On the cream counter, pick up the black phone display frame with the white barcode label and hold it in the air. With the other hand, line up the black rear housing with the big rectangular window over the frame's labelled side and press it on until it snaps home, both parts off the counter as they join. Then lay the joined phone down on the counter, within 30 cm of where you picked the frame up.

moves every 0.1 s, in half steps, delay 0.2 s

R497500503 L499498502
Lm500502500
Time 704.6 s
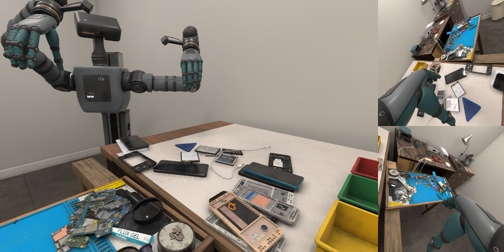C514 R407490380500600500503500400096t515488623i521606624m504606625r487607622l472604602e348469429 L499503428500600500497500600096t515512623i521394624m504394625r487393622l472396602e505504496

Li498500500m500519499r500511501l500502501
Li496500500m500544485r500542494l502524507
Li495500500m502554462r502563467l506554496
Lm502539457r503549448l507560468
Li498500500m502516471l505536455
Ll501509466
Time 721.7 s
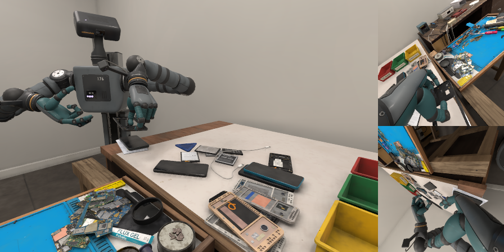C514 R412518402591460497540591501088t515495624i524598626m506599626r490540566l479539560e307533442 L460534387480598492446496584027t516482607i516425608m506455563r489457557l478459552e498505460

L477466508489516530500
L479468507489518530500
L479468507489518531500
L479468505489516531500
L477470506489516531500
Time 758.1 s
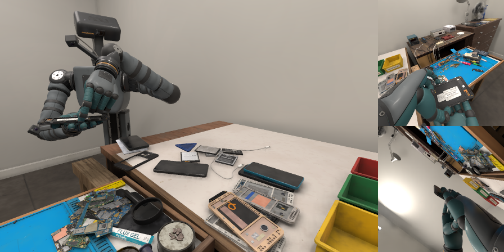C514 R426509370529411463556546432030t556604574i527644597m505653602r482645597l460623585e349553444 L435521364460588474448501585044t515494620i515413619m506455563r490457556l478458551e482512441

L496498501
Rt500500501 L496492501t500499500
Rl499499501 L499484502i500501500
Rt501499500 L499478502
Rt501500500l500501500 L499478502t500500499m500500502r500501501l500501501
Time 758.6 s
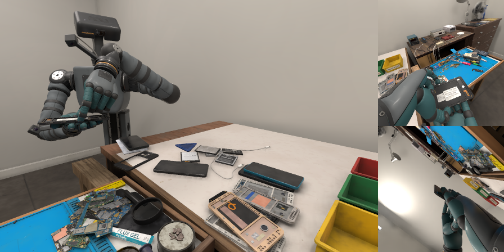C514 R426508370528411464556546431030t556604574i527644597m505653602r482645598l460622585e349553444 L435520364460588474448501585044t515493620i515414619m506455563r490457556l478458551e482511440

Rt499500500 L497482503t500500499m500501505r500500503l500500503
Rt499500500 L499486502i500499500m500500506r500501504l500501504
Rl500501499 Lm500500506r500503505l501502505
Lm500500505r500502505
Lm500501504r500501505
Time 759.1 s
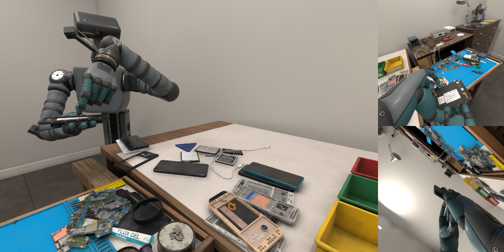C514 R426508370528411464556546432030t555604574i527644597m505653602r482645598l460623585e349553444 L435516364460588474448501585043t515493619i515414619m506456569r490458560l478459554e481509439

Ll500500502
L497498503t500498497i500502496m500500502r500500502l500501503
L497480503t500495493i500505493m500500501r500500501
L499458504500502498500t500495492i500505492l501500501
L509456520501512494500t500496495i500502497
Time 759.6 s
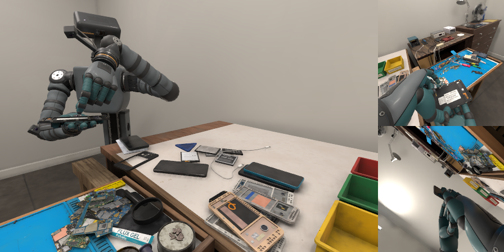C514 R426508370528411464556546432030t555604574i527644597m505653602r482645598l460624584e349553444 L435516364460588474448501585040t515491617i515416617m506456574r490460566l478461559e481509439

L522466538501526487500t500496500i500504499m500500499r500500499l500500499
L528476547501532485500t500499498i500501498m500499500r500500501l500500499
L528486549500532484500t500498500i500503499m500500499r500500499
L528492549500532484500t501495499i501505499m500500497r500500497l500499498
L528496549500534484500t500501499i500499500m500500501r500500501l500500501
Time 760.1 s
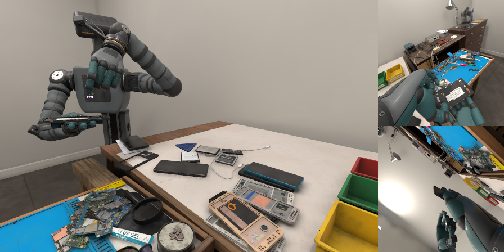C514 R426508370528411464556546432030t555604574i527644597m505653602r482645598l460624584e349553444 L440507371464591481462504592031t515485611i515421611m506456574r490460566l478461559e485505442

L526498549501534485500r500500501
L526498549501534485500m500500502r500500502
L526498549500532484500
L526498549502532483500
L528500549502534483500e521492536
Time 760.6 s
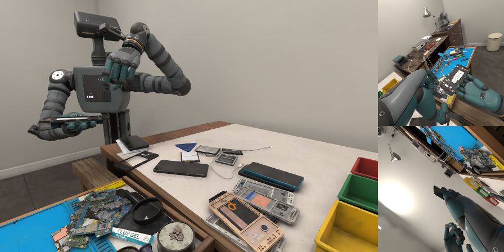C514 R426508370528411464556546432030t555604574i527644597m505653602r482645598l460624584e349553444 L448506384474596491494508600032t515486609i516421610m506456575r490460566l478461560e493505453

L528506549501534485500
L526512549501532485500
L526520549502532483500
L526536549502532483500
L526552549501532485500
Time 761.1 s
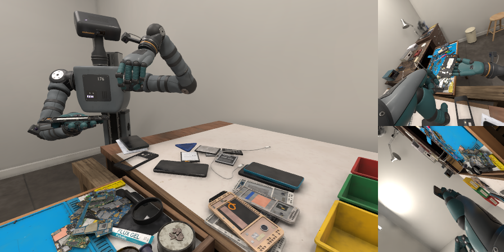C514 R426508370528411464556546432030t555604574i527644597m505653602r482645598l460624584e348552444 L458508399489599498530505595033t515486609i515420610m506456574r490460566l478461560e501504467

L520572538501526487500
L512590526500516492500
L505600513499508496500
L501600506
L499600502
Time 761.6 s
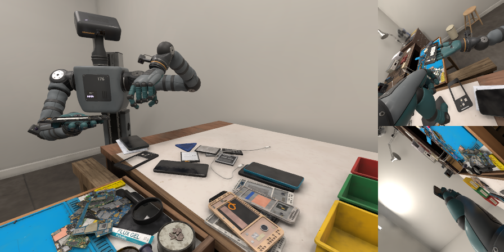C514 R426508370528411464556546432030t555604574i527644597m505653602r482645598l460624584e348552444 L464528409500600500551500586033t515486609i515420610m506456574r490460566l478461560e505500486

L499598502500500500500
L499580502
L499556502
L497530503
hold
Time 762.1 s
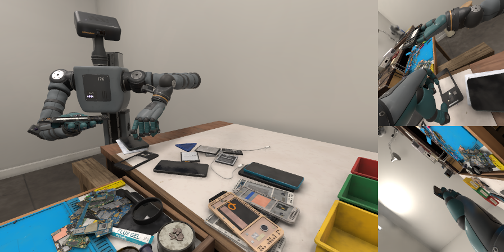C514 R426508370528411463556546432030t555604574i527644597m505653602r482645598l460624584e348552444 L464552409500600500552500585033t515486609i515420610m506456574r490460566l478461560e505499489

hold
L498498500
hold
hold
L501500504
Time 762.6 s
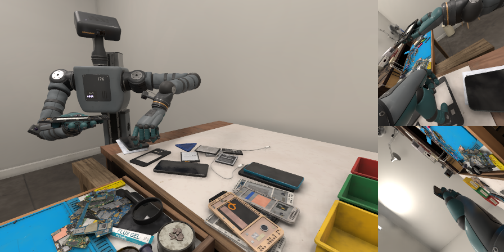C514 R426508370528411464556546432030t555604574i527644597m505653602r482645598l460624584e348552444 L464556409500600500552500586033t515486609i515420610m506456574r490460566l478461560e505500489

L508502508
L516506515
L521510520
L524510521
L524510521500502500500
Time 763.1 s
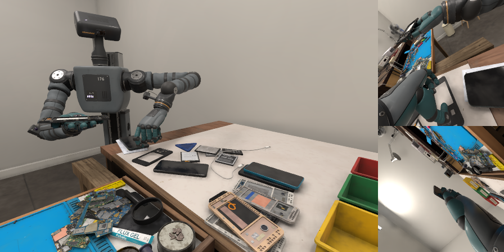C514 R426508370528411464556546432030t555604574i527644597m505653602r482645598l460624584e348552444 L466557411500600500552500586033t515486609i515420610m506456574r490460566l478461560e505498491

L521510518
L513508513e500500510
L509502510
hold
L499500502
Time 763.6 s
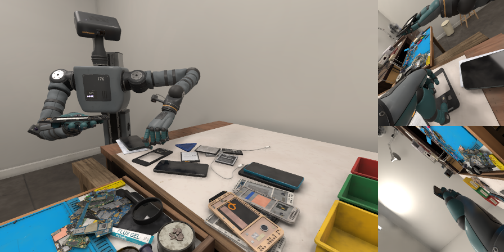C514 R426508370528411463556546432030t555604574i527644597m505653602r482645598l460624584e348552444 L473560415500600500553500585033t515486609i515420610m506456574r490460566l478461560e504493496

hold
hold
hold
L506506507
L513514511
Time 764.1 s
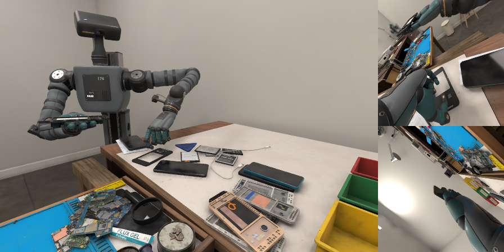C514 R426508370528411463556546432030t555604574i527644597m505653602r482645598l460624584e348552444 L473560416500600500553500585033t515486609i515420610m506456574r490460566l478461560e504493496

L513522511
L511526510
L506520507
L501514504
hold
